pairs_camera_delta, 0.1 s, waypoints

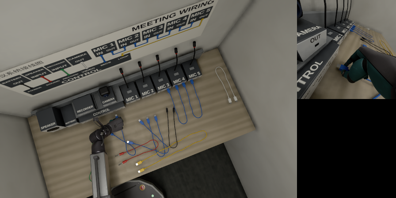R -203 128 1366, -11 -14 98, 95 -32 6, 0, tips 15 37 121, 16 62 122, 7 32 76, -8 29 71, -16 29 62. Base. Camera 1404, 0 -18 -98

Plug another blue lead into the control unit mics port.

position x=-3 y=-6 z=+7 rotation rx=+0.1 ry=+0.0 rz=-0.1 thumb thumb_x=+5 thumb_y=+30 thumb_z=-15 index index_x=+5 index_y=-29 index_z=-12 middle middle_x=+0 middle_y=+0 middle_z=+0 ring ring_x=+0 ring_y=+0 ring_z=-2 little little_x=+1 little_y=+0 little_z=+2 | base forward=-1 left=+1 turn_left=+0.0
